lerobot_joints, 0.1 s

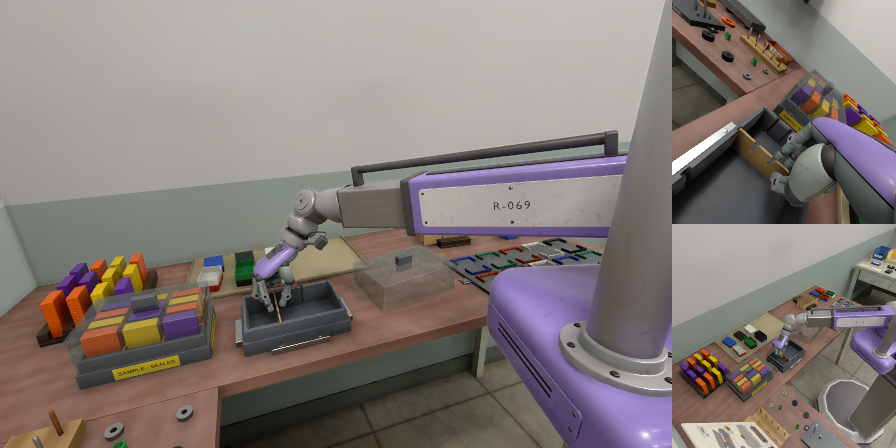R joints -55 81 117 35 -65 -68, 326 578 51, -2 -2 -100, -39 92 -1, 13, tips 15 34 122, 24 62 122, 6 61 123, -8 31 76, -18 32 66. Torso joints 697. Base. Camera -283 418 441, 95 2 -33, 1 -100 -5
{"j1.pos": -55.1, "j2.pos": 80.9, "j3.pos": 117.1, "j4.pos": 34.7, "j5.pos": -65.1, "j6.pos": -67.9, "grip.pos": 14, "thumb_x.pos": 15.1, "thumb_y.pos": 33.7, "thumb_z.pos": 122.0, "index_x.pos": 24.0, "index_y.pos": 61.9, "index_z.pos": 122.5, "middle_x.pos": 6.1, "middle_y.pos": 61.3, "middle_z.pos": 123.1, "ring_x.pos": -8.4, "ring_y.pos": 31.0, "ring_z.pos": 75.8, "little_x.pos": -18.1, "little_y.pos": 31.7, "little_z.pos": 66.5, "t1.pos": 697.3, "forward.pos": 0.0, "left.pos": 0.0, "turn_left.pos": 0.0}

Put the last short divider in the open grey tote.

{"j1.pos": -55.1, "j2.pos": 80.9, "j3.pos": 117.1, "j4.pos": 34.7, "j5.pos": -65.1, "j6.pos": -67.9, "grip.pos": 14, "thumb_x.pos": 15.0, "thumb_y.pos": 33.8, "thumb_z.pos": 122.0, "index_x.pos": 24.0, "index_y.pos": 62.6, "index_z.pos": 122.9, "middle_x.pos": 6.1, "middle_y.pos": 61.1, "middle_z.pos": 123.0, "ring_x.pos": -8.4, "ring_y.pos": 31.4, "ring_z.pos": 77.0, "little_x.pos": -18.0, "little_y.pos": 32.2, "little_z.pos": 70.5, "t1.pos": 697.3, "forward.pos": 0.0, "left.pos": 0.0, "turn_left.pos": 0.0}
